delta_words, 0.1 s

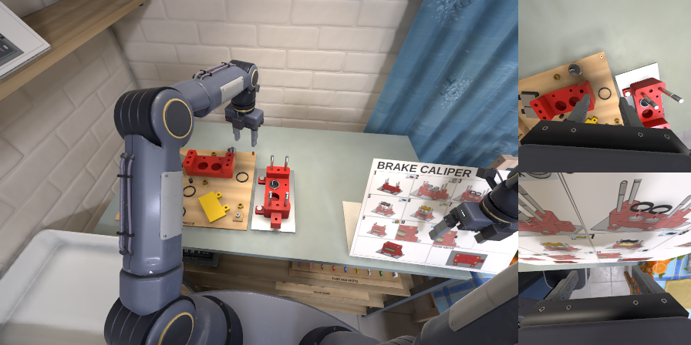R 492 539 240, 0 100 0, 100 0 -8, 100. L -46 523 576, 0 100 -1, 89 0 -47, 54. Base. Head 12 50. Camera 1502, 0 77 64, 100 0 0

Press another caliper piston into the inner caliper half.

R right 0 L left 37 down 8 away 41 ccw 2 B500500500
